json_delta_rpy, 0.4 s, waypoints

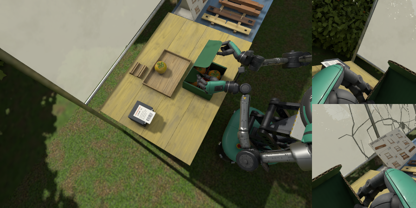R 597 -93 1008, 84 35 -42, 46 -87 20, 3, tips 19 38 124, 25 59 128, 6 52 125, -10 43 56, -22 42 51. L 597 94 1007, 82 -37 -44, -50 -84 -21, 2, tips 20 -37 124, 26 -58 127, 6 -49 124, -10 -43 56, -22 -42 51. Base. Camera 520 545 1809, 25 -24 -94, -86 -50 -10

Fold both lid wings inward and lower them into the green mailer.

{"right": {"position": {"x": -29.8, "y": 8.7, "z": -30.9}, "rotation": {"roll": -2.2, "pitch": -2.5, "yaw": 2.5}, "grip": 0.00, "thumb": {"thumb_x": -4.9, "thumb_y": 10.1, "thumb_z": -4.1}, "index": {"index_x": -3.5, "index_y": -15.5, "index_z": -4.8}, "middle": {"middle_x": 0.2, "middle_y": -3.3, "middle_z": -1.7}, "ring": {"ring_x": -0.3, "ring_y": -0.5, "ring_z": 0.3}, "little": {"little_x": 0.9, "little_y": -0.8, "little_z": 0.4}}, "left": {"position": {"x": -30.3, "y": -8.0, "z": -32.6}, "rotation": {"roll": 1.9, "pitch": -2.6, "yaw": -2.6}, "grip": 0.00, "thumb": {"thumb_x": -5.3, "thumb_y": -13.0, "thumb_z": -5.0}, "index": {"index_x": -4.3, "index_y": 15.1, "index_z": -4.5}, "middle": {"middle_x": 0.2, "middle_y": 1.7, "middle_z": -0.6}, "ring": {"ring_x": -0.5, "ring_y": 0.5, "ring_z": 0.6}, "little": {"little_x": 0.4, "little_y": 0.0, "little_z": -0.1}}, "base": {"forward": 0.0, "left": 0.1, "turn_left": 0.0}}
